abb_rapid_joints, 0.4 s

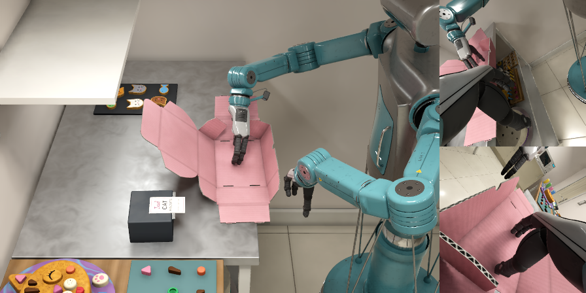R joints 71 20 -62 78 82 -67 -51, 551 -22 898, 17 3 -98, -6 100 2, 76, tips 15 1 124, 21 92 126, 4 93 126. L joints 103 70 -111 127 91 -43 -19, 383 207 906, -1 6 -100, -31 95 6, 76, tips 15 -1 124, 21 -92 125, 4 -92 125. Torso joints 281. Base. Camera 572 1429 2015, 2 -80 -60, -100 -2 0
T_ROB_R: MoveAbsJ [70.9,20.3,-62.3,77.8,82.0,-66.9,-50.8], vmax, fine, tool0;
T_ROB_R: g_MoveTo 76.0;
T_ROB_R: Set_thumb [14.7,1.1,124.2];
T_ROB_R: Set_index [20.8,91.5,125.7];
T_ROB_R: Set_middle [4.1,92.7,125.7];
T_ROB_L: MoveAbsJ [102.9,69.7,-111.0,127.3,91.3,-43.1,-19.0], vmax, fine, tool0;
T_ROB_L: g_MoveTo 76.2;
T_ROB_L: Set_thumb [15.2,-1.1,124.3];
T_ROB_L: Set_index [21.0,-92.2,125.3];
T_ROB_L: Set_middle [4.0,-92.4,125.5];
Set_torso [280.9];
Set_base [0.0,0.0,0.0];

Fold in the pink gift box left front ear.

T_ROB_R: MoveAbsJ [70.8,19.9,-63.1,77.1,81.2,-66.9,-50.6], vmax, fine, tool0;
T_ROB_R: g_MoveTo 76.8;
T_ROB_R: Set_thumb [16.3,1.2,124.3];
T_ROB_R: Set_index [21.8,93.5,125.7];
T_ROB_R: Set_middle [4.1,92.5,125.7];
T_ROB_L: MoveAbsJ [102.8,66.5,-107.7,116.9,101.1,-46.1,-29.0], vmax, fine, tool0;
T_ROB_L: g_MoveTo 75.9;
T_ROB_L: Set_thumb [15.1,-1.0,124.3];
T_ROB_L: Set_middle [4.0,-92.6,125.5];
